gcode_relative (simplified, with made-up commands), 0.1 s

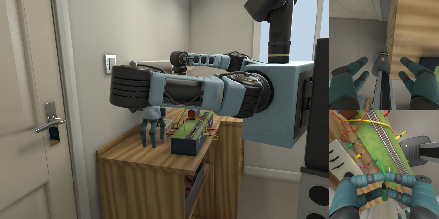R 472 -60 188, -1 -8 -100, -99 16 0, 0, tips 19 -4 106, 19 5 107, -19 10 107, -19 -10 107. L 409 209 120, 0 0 -100, 38 -93 0, 67, tips 19 42 131, 19 -42 131, -19 -42 131, -19 42 131. Base. Camera -177 820 418, 64 -74 -21, -76 -65 -3

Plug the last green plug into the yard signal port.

T1 G91 G1 X-16.6 Y-11.7 Z-6.8 A-0.1 B0.1 C-8.1 S0.0
T2 G91 G1 X-6.9 Y-15.0 Z-9.3 A0.0 B0.0 C0.0 S67.7
